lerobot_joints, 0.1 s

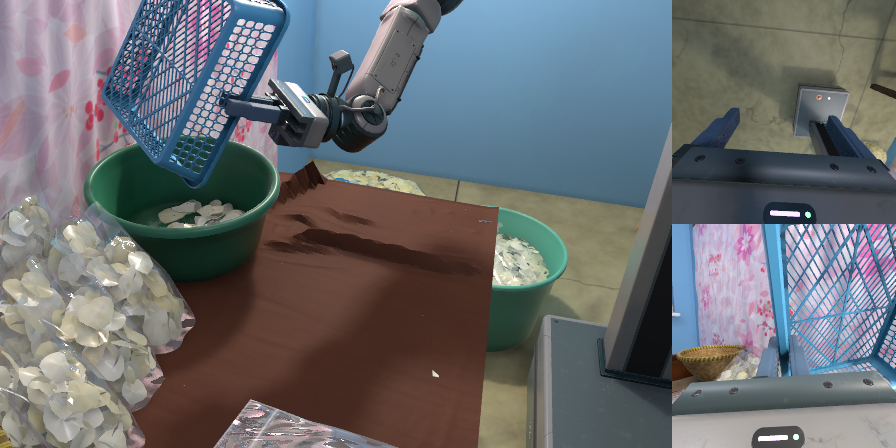R joints -14 55 81 -73 -55 125, 499 -789 287, 62 -72 32, -77 -63 9, 12. L joints -23 143 123 126 -43 29, 450 377 406, 0 0 -100, 0 -100 0, 110. Torso joints 879. Camera 1411 -469 728, -82 -15 -55, -22 98 5
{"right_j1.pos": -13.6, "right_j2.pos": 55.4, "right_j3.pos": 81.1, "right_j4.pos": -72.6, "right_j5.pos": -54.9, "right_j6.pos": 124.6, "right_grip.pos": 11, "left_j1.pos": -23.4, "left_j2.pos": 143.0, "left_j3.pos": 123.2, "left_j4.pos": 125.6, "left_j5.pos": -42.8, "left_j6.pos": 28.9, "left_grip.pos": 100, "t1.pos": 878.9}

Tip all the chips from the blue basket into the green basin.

{"right_j1.pos": -17.5, "right_j2.pos": 57.8, "right_j3.pos": 89.4, "right_j4.pos": -60.4, "right_j5.pos": -56.1, "right_j6.pos": 111.2, "right_grip.pos": 0, "left_j1.pos": -23.3, "left_j2.pos": 142.8, "left_j3.pos": 123.2, "left_j4.pos": 125.4, "left_j5.pos": -42.9, "left_j6.pos": 29.0, "left_grip.pos": 100, "t1.pos": 879.0}
